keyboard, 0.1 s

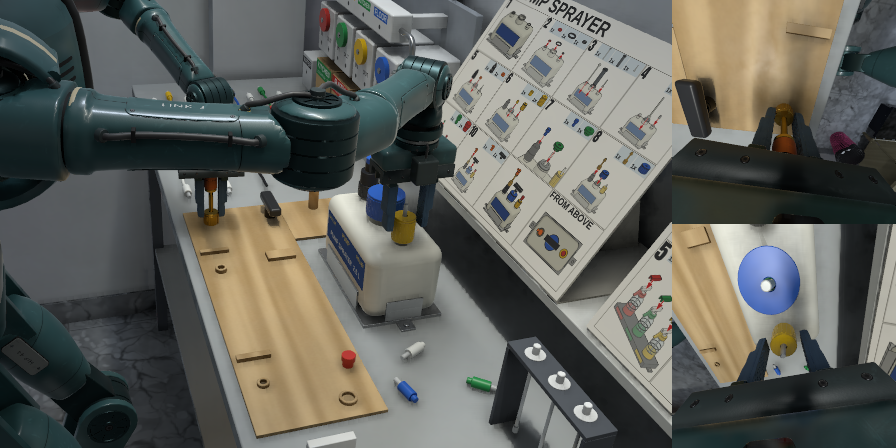R 138 535 941, 0 100 -1, 93 0 36, 44. L -176 661 1156, -1 100 1, -97 -1 -23, 25. Base. Camera 689, 4 50 86, 100 -7 0

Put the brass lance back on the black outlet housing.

L> r2 x10
